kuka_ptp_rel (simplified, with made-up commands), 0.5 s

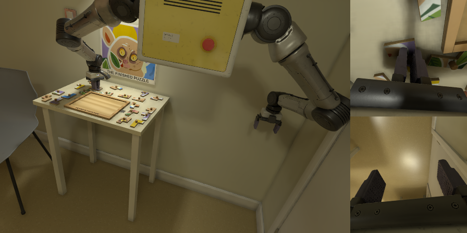R joints -11 54 -15 104 47 -77 21, 325 -442 807, 0 0 -100, 0 -100 0, 94. L joints 29 62 -59 63 77 -57 -117, 416 596 781, 0 0 -100, -91 41 0, 10. Torso joints 448. Base. Camera -719 -86 1340, 87 11 -49, 21 -97 14

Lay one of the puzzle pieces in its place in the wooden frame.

R: PTP_REL {A1 -0.06, A2 0.06, A3 0.05, A4 0.01, A5 0.04, A6 0.02, A7 -0.02}
L: PTP_REL {A1 -1.03, A2 5.66, A3 1.76, A4 9.38, A5 -0.12, A6 -3.06, A7 19.56}
L: GRIP(0.0)
